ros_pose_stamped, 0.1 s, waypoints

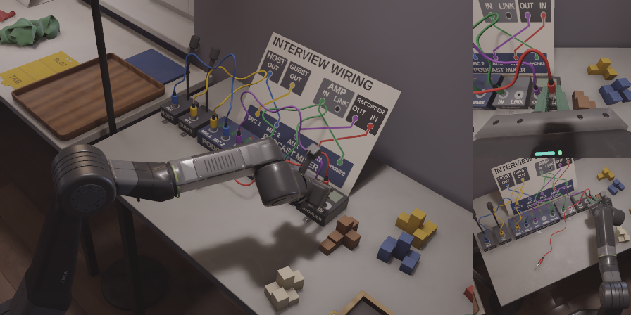R 723 -270 115, 82 1 -57, 6 -100 6, 13. Base. Camera -89 -744 974, 56 52 -65, 70 -71 4
pose: {position: {x: 0.7229, y: -0.2696, z: 0.1147}, orientation: {x: 0.886, y: 0.042, z: 0.462, w: 0.015}}
gripper: {position: 0.0135}
base: {forward: 0.0000, left: 0.0000, turn_left: 0.000}

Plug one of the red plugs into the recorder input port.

pose: {position: {x: 0.7340, y: -0.2724, z: 0.1069}, orientation: {x: 0.873, y: 0.004, z: 0.488, w: 0.003}}
gripper: {position: 0.0004}
base: {forward: 0.0001, left: -0.0002, turn_left: 0.000}
